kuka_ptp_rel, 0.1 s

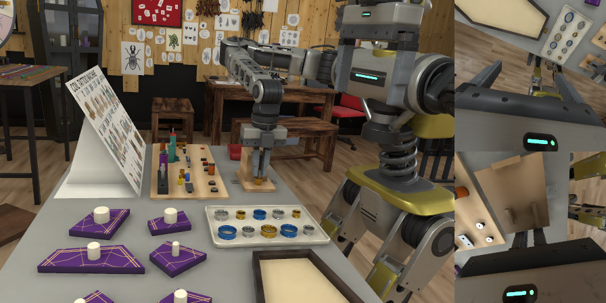R joints 96 37 -108 128 -96 75 12, 312 -106 50, 0 0 -100, -98 18 0, 12. L joints 131 61 -95 114 122 -109 59, 328 252 319, 0 0 -100, 0 -100 0, 110. Torso joints 401. Base. Camera 728 706 383, -35 -89 -30, -94 35 7

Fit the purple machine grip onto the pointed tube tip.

R: PTP_REL {A1 1.28, A2 0.32, A3 1.28, A4 0.43, A5 2.02, A6 1.04, A7 -0.26}
